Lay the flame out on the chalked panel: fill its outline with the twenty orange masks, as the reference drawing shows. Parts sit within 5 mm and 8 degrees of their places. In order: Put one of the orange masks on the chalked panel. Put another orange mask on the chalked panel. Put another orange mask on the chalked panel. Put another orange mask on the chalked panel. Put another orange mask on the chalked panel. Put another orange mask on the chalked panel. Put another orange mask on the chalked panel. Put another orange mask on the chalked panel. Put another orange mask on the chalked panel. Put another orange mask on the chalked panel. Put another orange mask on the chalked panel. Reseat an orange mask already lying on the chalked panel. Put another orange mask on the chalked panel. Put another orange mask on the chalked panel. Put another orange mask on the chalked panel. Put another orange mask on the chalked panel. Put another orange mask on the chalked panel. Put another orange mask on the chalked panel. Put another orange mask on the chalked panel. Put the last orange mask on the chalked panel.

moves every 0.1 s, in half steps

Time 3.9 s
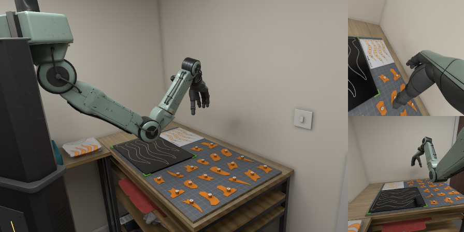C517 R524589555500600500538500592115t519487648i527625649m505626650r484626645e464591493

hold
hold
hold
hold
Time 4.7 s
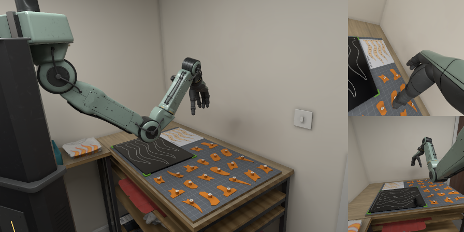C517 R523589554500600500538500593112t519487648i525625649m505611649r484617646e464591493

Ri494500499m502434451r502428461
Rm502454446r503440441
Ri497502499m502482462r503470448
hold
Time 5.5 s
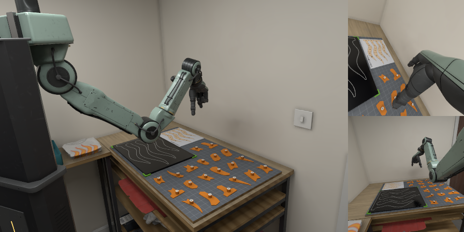C517 R523590554500600500538500593083t520487647i519625648m508552589r487548580e464592493

R500536500e500536500
R500546500e498544499
R500544500e498542499
R500536500e500538500
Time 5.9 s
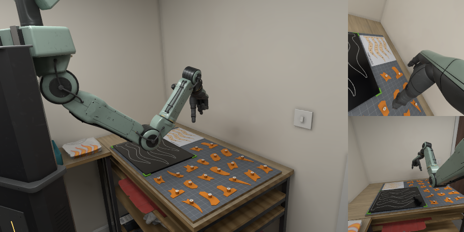C517 R524600554500600500538500593083t520487647i519625648m508552589r487548580e463601492

R500520500e503526503
hold
hold
hold
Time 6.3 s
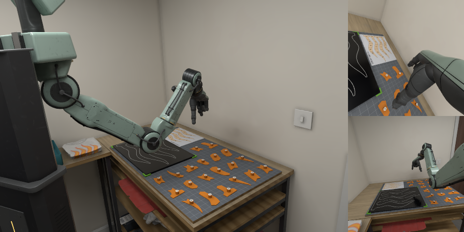C517 R524601554500600500538500592083t520487647i519625648m508552589r487548580e464604493

hold
hold
R497504497500502500500t500503501i500497501
R495506489500506500500t500507501i500493502
R490512474500516500500t500510501i500490501
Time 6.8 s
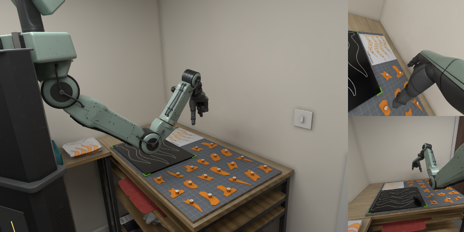C517 R523602553500600500540500592078t520490648i520622649m508552589r487548580e463605492

R484518461500526500500t500511500i500489500
R479526445500534500500t500510500i500490500
R477530436500540500500t500510500i500491500
R476532432500544500500t500510500i500490500
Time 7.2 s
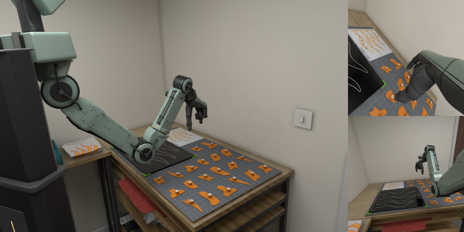C517 R519607542500600501562499579058t520503649i520608650m508552589r487548580e455615486

R474532432500544500500t500511500i500489500
R474534434498544500500t500511500i500489500
R474534434498544500500t500511500i500489500
R474534434498544500500t500510500i500489500
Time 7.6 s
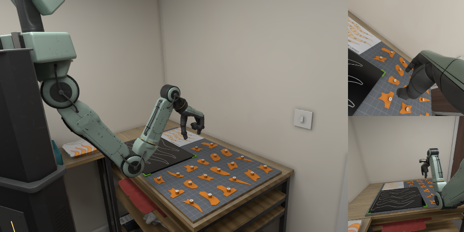C517 R513615527501600501585499553038t520516649i520595650m508552589r487548580e443624479

R474534432498544500500t500509500i500489500
R474532432498544500500t500509500i501489500
R476532434498542500500t500509500i500495500
R476534434498542499500t500508500i500495500
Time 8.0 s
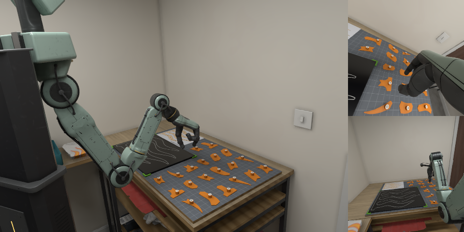C517 R508622512501600501597499523021t520528649i520582650m508552589r487548580e431631472

R474534432498544499500t500501499i500496499m500500499r500500499
R474534432498544500500t500499500i500499500m500500501r500500499
R474534434498544500500t500501500i500499500r500499500
R474534434498544500500t500504500i500498500m500500499r500500499
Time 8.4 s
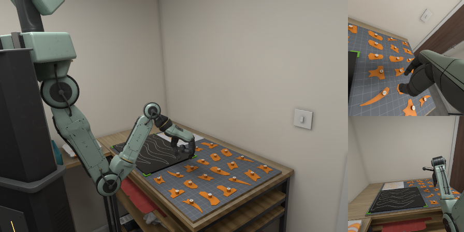C517 R502629497502600501599498489017t520530649i520581650m508552590r487548579e419635466

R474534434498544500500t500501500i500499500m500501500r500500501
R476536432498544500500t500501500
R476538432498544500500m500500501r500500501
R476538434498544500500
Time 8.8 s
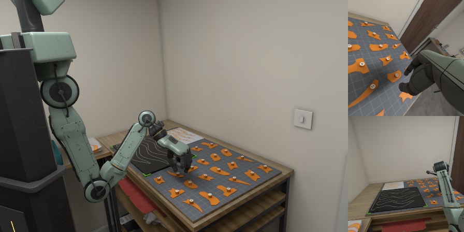C517 R496637482502600500590498457015t520532649i520580650m508553590r487548580e410637460

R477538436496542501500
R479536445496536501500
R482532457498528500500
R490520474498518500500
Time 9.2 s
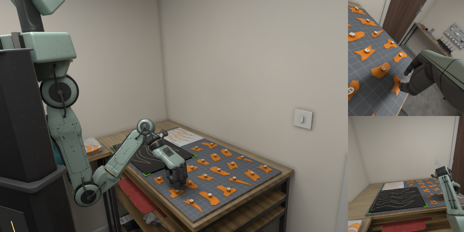C517 R492645469502600499575498434015t520532649i520580650m508552590r487548580e402638456

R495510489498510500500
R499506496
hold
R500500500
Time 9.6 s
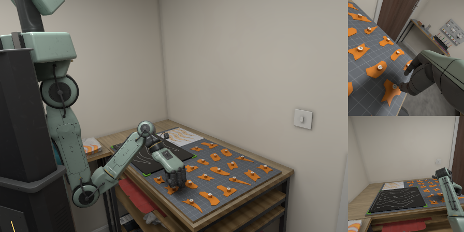C517 R491646468502600498572497430015t520532649i520580650m508552590r487548580e402638455

hold
hold
R497500505500498500500
R493500512500496500500
R487500524500492500500
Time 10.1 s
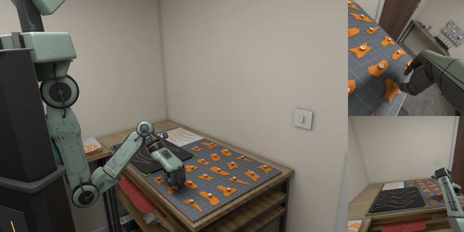C517 R490646469502600498573497432015t520532649i520580650m508552590r487548580e401638455

R485502532500488500500
R488504527502490500500
R493506516502494500500
R497504507
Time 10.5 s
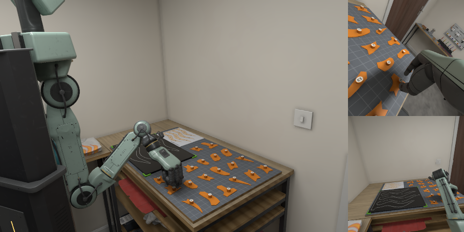C517 R488647475502600498577497437015t520532649i520580650m508552590r487548580e399638454

hold
hold
R502510501t500502500i500499500
R503518505t500505500i501496500
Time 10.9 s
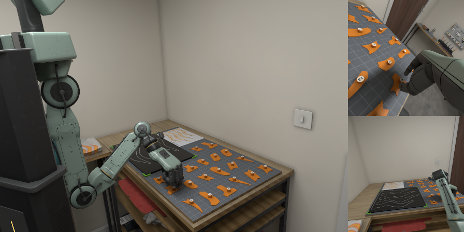C517 R488649475502600498577497437013t520533649i520579650m508552590r487548580e399638454

R503520503i500496500
R500516502t500503499m500500499r500500499
R500510500t500504499i500496499m500500497r500500497
Rt499502500i500498500m499500500r500500499
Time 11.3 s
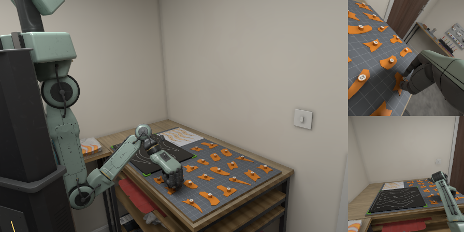C517 R488651475502600498577497437006t520538648i521574650m508552588r487548578e397638453

Rt499502501i500496501m500500501r500500501
Rt499502501i500498501
Rt500503500i501495500
R500502500t500502499
R500500500t501504498i501494498m500500497r500500497
